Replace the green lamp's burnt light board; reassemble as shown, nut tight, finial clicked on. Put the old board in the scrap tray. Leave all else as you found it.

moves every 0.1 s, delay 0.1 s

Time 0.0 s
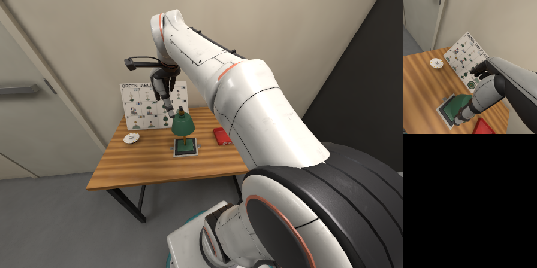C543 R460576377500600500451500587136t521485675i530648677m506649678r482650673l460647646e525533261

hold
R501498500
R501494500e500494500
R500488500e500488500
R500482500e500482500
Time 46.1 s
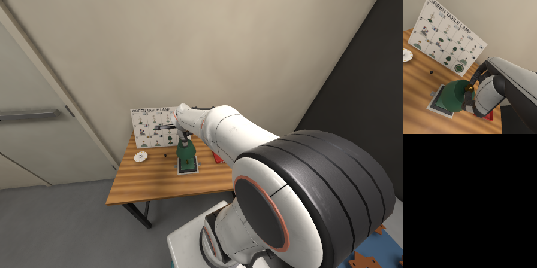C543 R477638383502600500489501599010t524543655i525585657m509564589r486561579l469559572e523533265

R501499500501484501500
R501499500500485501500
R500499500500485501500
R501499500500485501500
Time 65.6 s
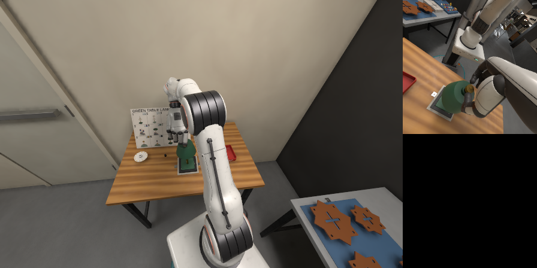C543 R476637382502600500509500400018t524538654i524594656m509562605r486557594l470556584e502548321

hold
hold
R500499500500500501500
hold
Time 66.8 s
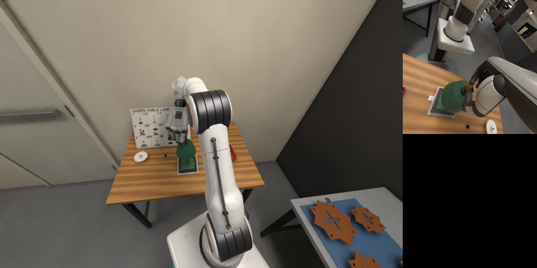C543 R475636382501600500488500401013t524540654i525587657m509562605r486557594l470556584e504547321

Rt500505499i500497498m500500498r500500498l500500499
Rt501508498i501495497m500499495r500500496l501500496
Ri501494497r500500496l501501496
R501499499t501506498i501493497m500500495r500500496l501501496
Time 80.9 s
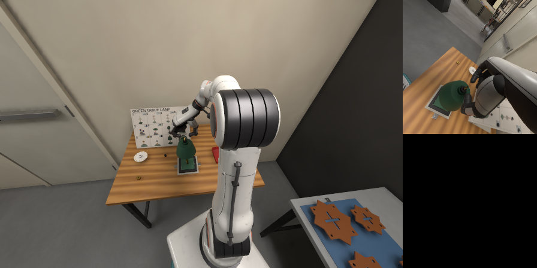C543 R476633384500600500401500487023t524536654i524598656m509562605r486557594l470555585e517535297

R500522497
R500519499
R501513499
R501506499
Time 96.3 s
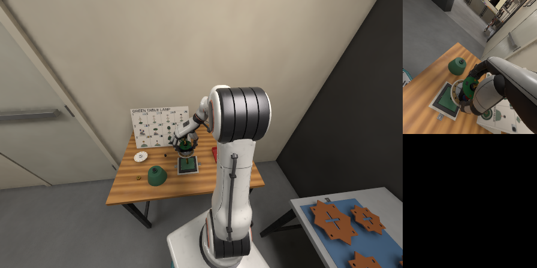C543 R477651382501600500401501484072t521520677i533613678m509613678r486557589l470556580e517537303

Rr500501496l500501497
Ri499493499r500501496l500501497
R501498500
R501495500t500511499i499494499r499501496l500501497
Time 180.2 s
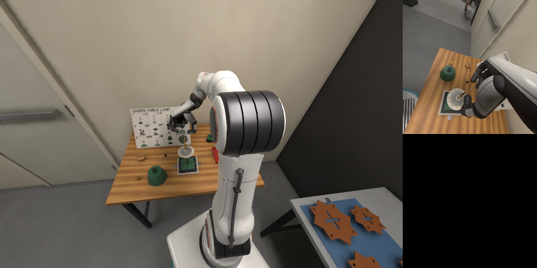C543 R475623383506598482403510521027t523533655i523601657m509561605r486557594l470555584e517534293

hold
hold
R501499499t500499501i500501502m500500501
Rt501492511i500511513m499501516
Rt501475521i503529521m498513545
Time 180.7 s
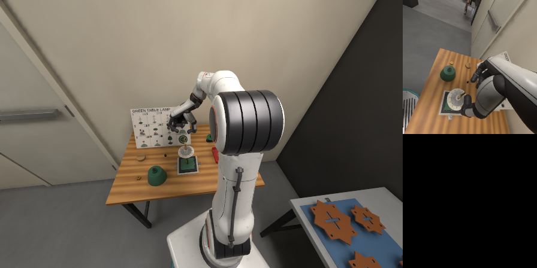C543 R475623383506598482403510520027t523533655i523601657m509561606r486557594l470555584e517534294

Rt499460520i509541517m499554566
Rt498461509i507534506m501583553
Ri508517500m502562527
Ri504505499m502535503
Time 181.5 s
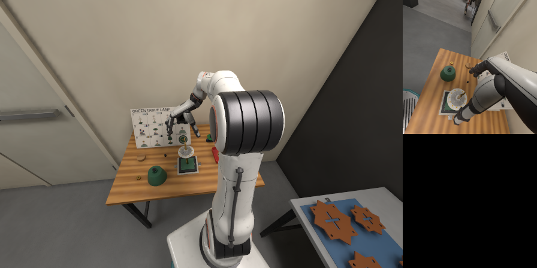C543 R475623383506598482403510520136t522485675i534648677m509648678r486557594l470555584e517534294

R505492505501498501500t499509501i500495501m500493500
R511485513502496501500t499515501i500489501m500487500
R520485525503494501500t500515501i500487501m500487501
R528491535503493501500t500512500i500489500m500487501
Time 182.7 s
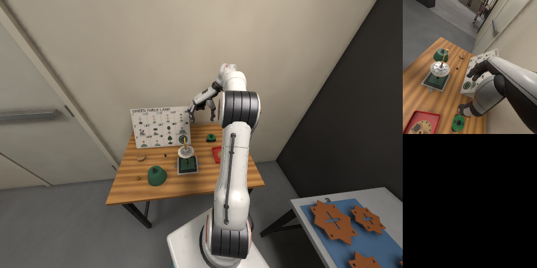C543 R503625420503600492400503500094t522510677i534626678m509625678r486557593l469556583e525551329

R524536529504495500500i500499500m500501500
R522539526503496500500i500501500
R518544523503496501500
R515548519503496501500
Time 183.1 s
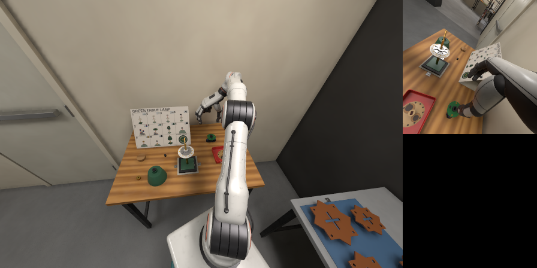C543 R514641434502600496400501493097t521508677i534626678m509626678r486557594l470556585e530567343

R512551514503497501500
R509551510503497500500
R505548505503498500500
R502541502
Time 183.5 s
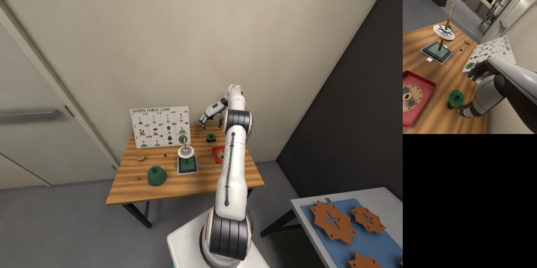C543 R519662441500600498401500488098t521507677i534626678m509626678r486557594l470556585e534582352

R500526500
R499511500
R499502499
hold
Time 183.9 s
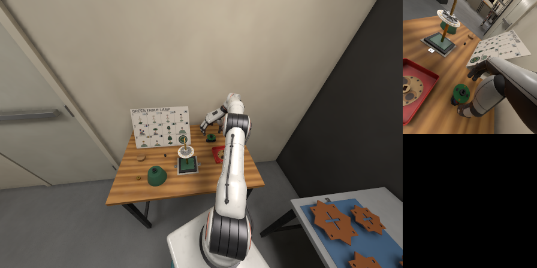C543 R519675442500600500401500487098t521507677i534626678m509626678r486557594l470556585e534586354

hold
hold
hold
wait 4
R499508498
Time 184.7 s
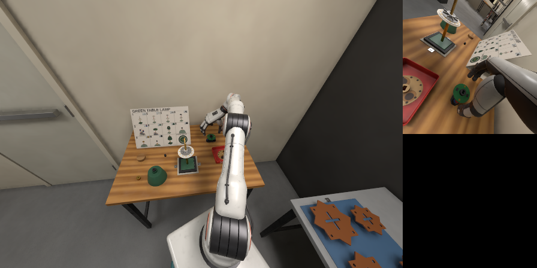C543 R519675442500600500401500487098t521507677i534626678m509626678r486557594l470556585e534586353

R499516498
R500520498
R500517499500501500500
R500515499
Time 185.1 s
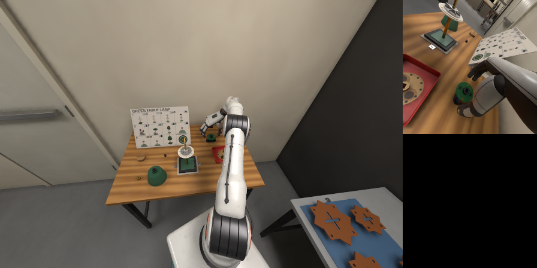C543 R519682442500600500401500487098t521507677i534626678m509626678r486557594l470556585e534588354

R499513499
R500512499
R500513498
R500513499
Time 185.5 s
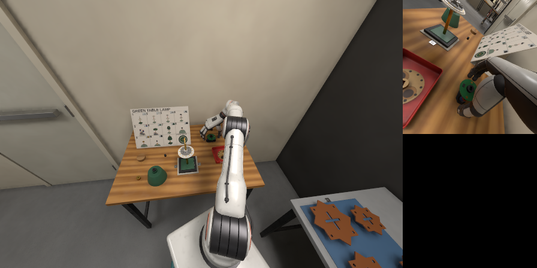C543 R519688442500600499401500488098t521507677i534626678m509626678r486557594l470556585e535591356

R499512499
R499507499
hold
hold
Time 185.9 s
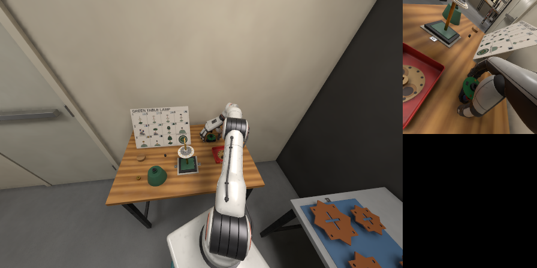C543 R519693442500600500401500488098t521507677i534626678m509626678r486557594l470556585e535593356

Rt500502500i500498500m500497500
Rt500508500i500492500m500492500
Rt500512500i500488500m500488500
Rt500511500i500488500m500488500
Rt500501500i500499500m500499500
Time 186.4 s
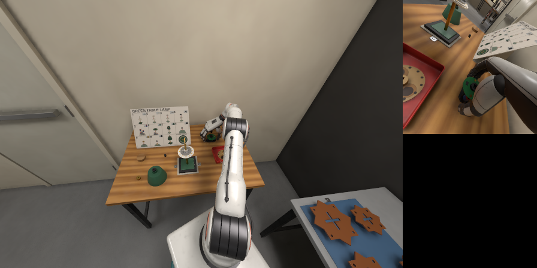C543 R519693442500600500401500488084t521514677i534619678m509619678r486557594l470556585e535593356

Rt500504500i500499500m500498500r500500498l500500498
Rt500509499i500498500m500497499r500500496l500500496
Rt500513499i499494500m500493499r500500496l501500496
Rt500512499i499493500m500492499r500500496l501501496
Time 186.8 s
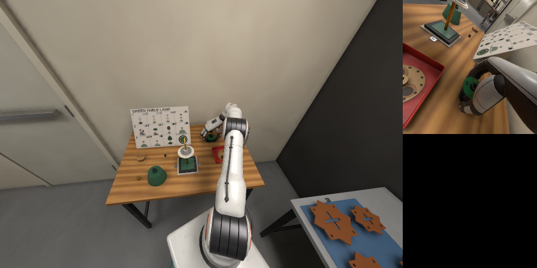C543 R519693442500600500401500488074t522519677i534615678m509615678r486557592l470556583e535593356

Rt501512499i499493499m500491499r500500496l501501496
Rr500500496
Rr500501496l500501497
Rt500513499r500501496l500501497
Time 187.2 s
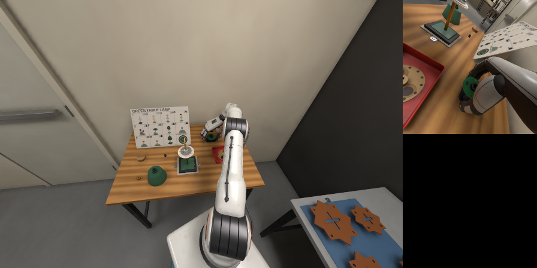C543 R519693442500600500401500488072t522520677i533612678m509613678r486557587l470557578e535593356

R500498499
R500495499i500495500r499501496l500501497
R500491499
R500487499
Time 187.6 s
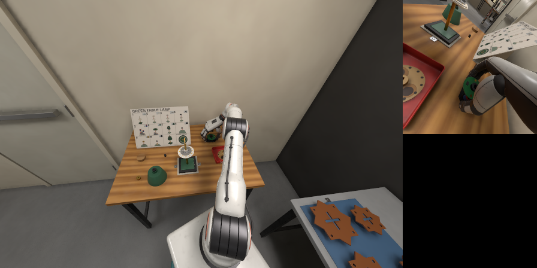C543 R519692442500600500401500488072t521520677i534612678m509613678r486558582l470558575e535593356

R500483499r500502499l500501498
R499470498
R498457497
R497449495t500512499m500493499r499502499
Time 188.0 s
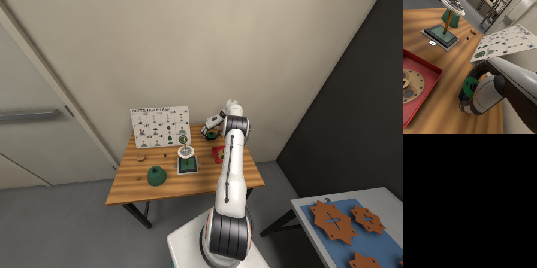C543 R519684442500600500401500488072t521520677i534612678m509613678r486560580l469560572e534589354

R495447493
R492447490t500511499
R490448487
R488449483
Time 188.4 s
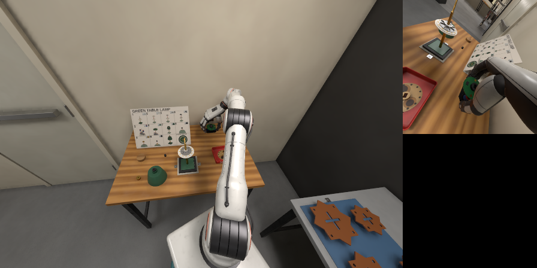C543 R517662439500600501401500488072t521520677i534612678m509614678r485561579l469560572e533576349

R486450480t501511499i499496500
R483453476499499500500
R481456473
R478460470
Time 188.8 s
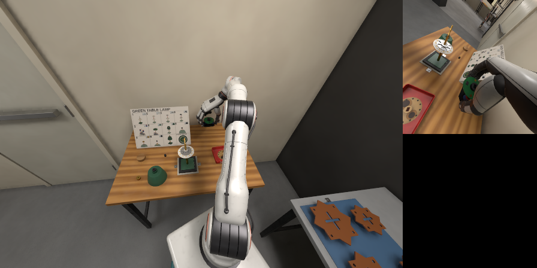C543 R511641431500600501401500488072t522520677i534613678m509613678r485561579l469560572e529562339

R476463467
R474467464
R473471461
R472476460
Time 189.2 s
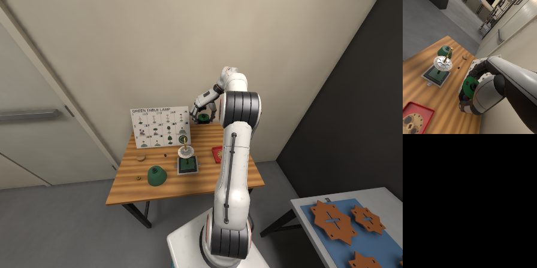C543 R502626418501600501401501487072t522520677i534613678m509613678r485561579l469560572e524549325

R470480458
R469486457
R468491456
R469497457
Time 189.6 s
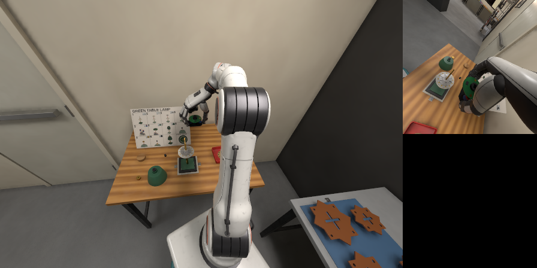C543 R489618400501600501401501487072t522520677i534613678m509613678r485561579l469560572e520539308

R471503459
R479510469
R486513480
R494509491
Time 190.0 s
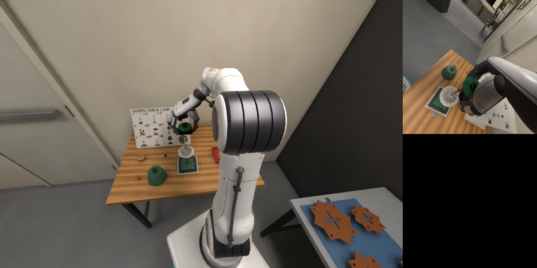C543 R478620384501600501401501487072t522520677i534613678m509613678r485561579l469560572e518534293

R499503497
hold
hold
hold
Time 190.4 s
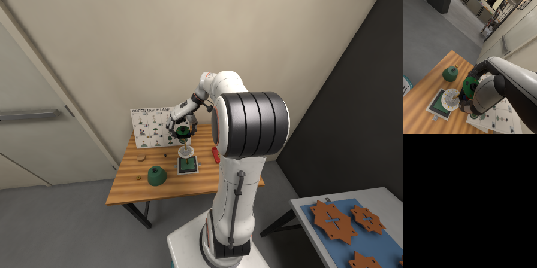C543 R476622382500600500401500487072t522520677i534613678m509613678r485561579l469560572e518534292

hold
hold
R501499500t499511499
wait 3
R501503500
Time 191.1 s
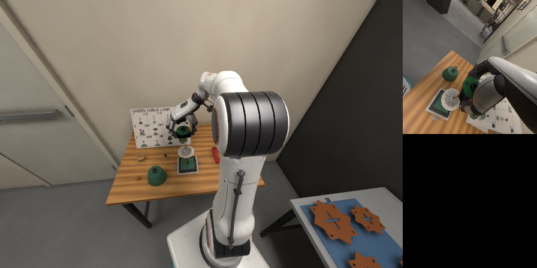C543 R476622382500600500401500487072t521520677i534613678m509614678r485561579l469560572e518534292

R502506500
R502507500
R501506500
R501506499
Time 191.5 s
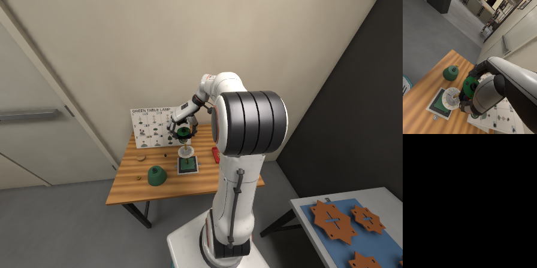C543 R477625382500600500401500487072t521520677i534613678m509614678r485561579l469560572e518534293

R501505499
hold
R500500499
hold
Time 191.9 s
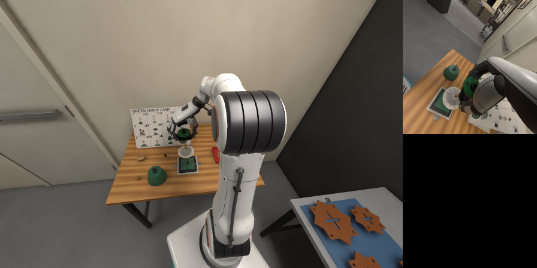C543 R477627382500600500401500487072t521520677i534613678m509614678r485561579l469560572e518534294

hold
R500507500
R501516500
R501522499
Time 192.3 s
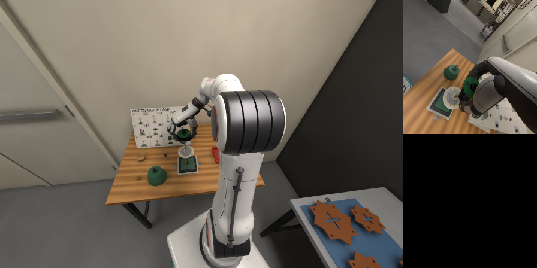C543 R476629382500600500401500487072t521520677i534613678m509614678r485561579l469560572e517534294

R501522500
R500517500
R500511499
R500506499
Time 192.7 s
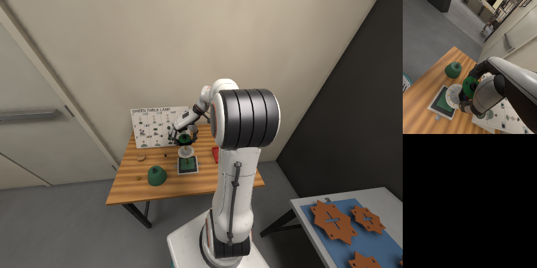C543 R477638382500600500401500487072t521520677i534613678m509614678r485561579l469560572e517535297

R501505499t501511499
hold
hold
R500503500t501513499i499495499m500493498
R500502500
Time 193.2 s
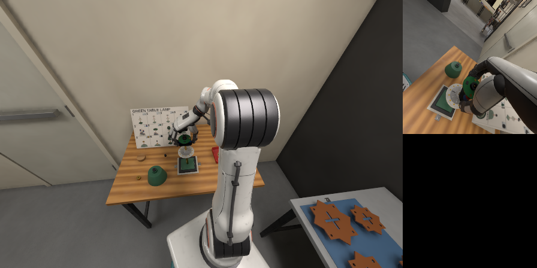C543 R476639382500600500401500487072t522520677i534612678m509613678r485561579l469560572e517535298

hold
R500502499m500493499
Rt500513499
R500502498
R501502498
hold
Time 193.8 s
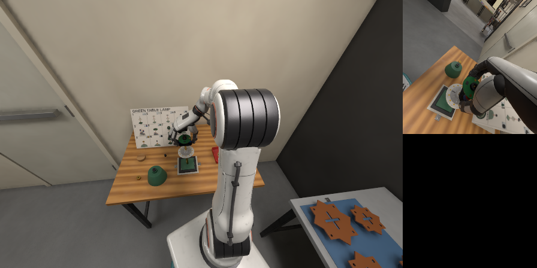C543 R476639382500600500401500487072t522520677i533612678m509613678r485561579l469560572e517535297

R502499500
R502498501
hold
R501499501
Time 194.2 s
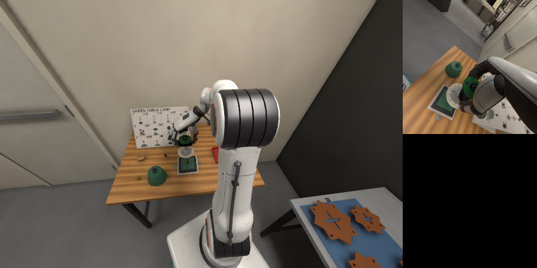C543 R477639382500600500401500487072t522520677i534613678m509613678r485561579l469560572e517535298

R500499501
R499499501
R499500499
hold
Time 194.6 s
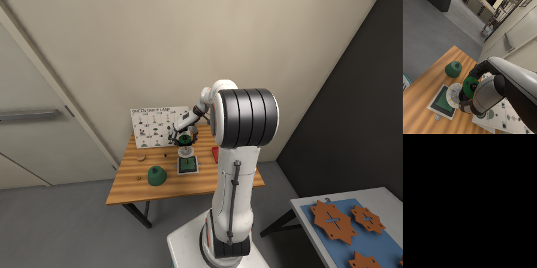C543 R477639382500600500401500487072t522520677i534613678m509613678r485561579l469560572e517535298

R500500498
R501501499t499513499i500495500
hold
hold
